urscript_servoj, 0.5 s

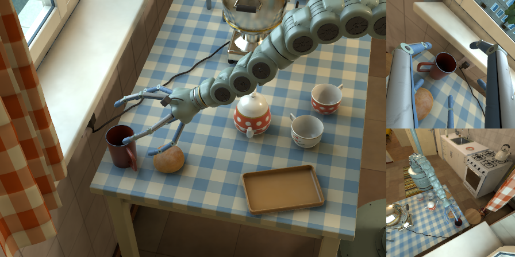R joints -12 24 1 17 22 -6 90, 834 128 133, 83 6 -55, -11 -96 -26, 155, tips 0 -84 191, 80 -26 191, 49 68 191, -49 68 191, -80 -26 191. Torso joints 140. Camera 426 1165 1327, 16 -65 -74, -98 -19 -4
servoj([-0.2168, 0.4114, 0.0087, 0.3013, 0.3911, -0.0998, 1.5793])
rq_move(38)
set_thumb([0.000, -0.084, 0.191])
set_index([0.080, -0.026, 0.191])
set_middle([0.049, 0.068, 0.191])
set_ring([-0.049, 0.068, 0.191])
set_little([-0.080, -0.026, 0.191])
set_torso([0.140])

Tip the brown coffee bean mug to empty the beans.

servoj([-0.2469, 0.4673, 0.0362, 0.2431, 0.4237, -0.0783, 1.5218])
rq_move(37)
set_index([0.081, -0.026, 0.191])
set_little([-0.081, -0.026, 0.191])
